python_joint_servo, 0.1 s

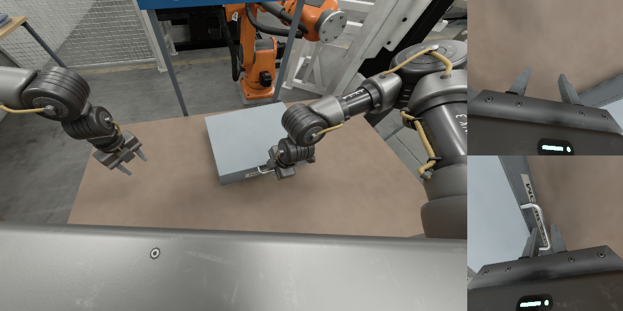R joints 93 20 -117 129 -67 -25 89, 409 -142 929, 19 7 -98, -94 -28 -21, 23. L joints 112 56 -124 135 -70 -2 43, 373 354 1002, 0 0 -100, 84 -53 0, 55. Torso joints 810. Base. Head 2 58. Camera 119 3 1491, 53 2 -85, 4 -100 0
right.servo_j([1.629, 0.341, -2.042, 2.250, -1.163, -0.440, 1.550])
right.gripper.move(0.023)
left.servo_j([1.959, 0.972, -2.172, 2.361, -1.226, -0.040, 0.752])
left.gripper.move(0.055)
torso.move(0.810)
base.move(0.000, 0.000, 0.000)
head.move(0.036, 1.013)

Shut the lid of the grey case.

right.servo_j([1.662, 0.342, -2.030, 2.285, -1.178, -0.413, 1.585])
head.move(0.038, 1.013)
